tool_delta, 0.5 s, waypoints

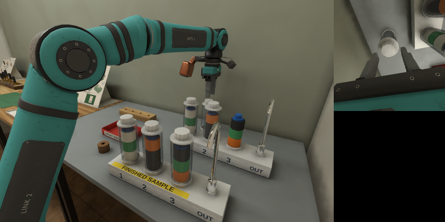R 196 206 729, 0 100 -1, -55 -1 -84, 52. Camera 396, 0 37 93, 100 1 0

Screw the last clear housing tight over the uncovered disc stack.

R496497534501499499500
